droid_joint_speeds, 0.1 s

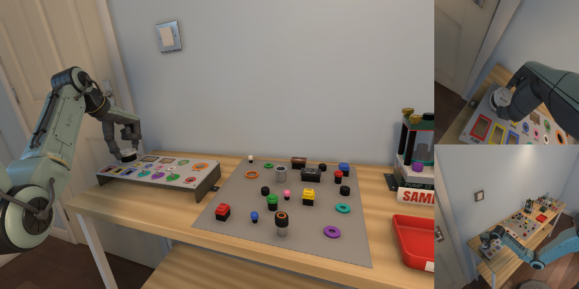R joints -52 15 112 -15 -93 21, 453 412 83, 0 1 -100, 91 42 0, 33, tips 19 20 148, 19 90 150, 8 54 76, -14 52 68. Torso joints 588. Camera 244 -344 333, 57 74 -35, 76 -64 -12

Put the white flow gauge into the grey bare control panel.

[0.00, -0.03, -0.04, 0.00, 0.07, 0.02, 0.84, 0.000, 0.000, 0.000, 0.000, 0.000, 0.000, 0.000, 0.000, 0.000, 0.000, 0.000, 0.000, 0.000]
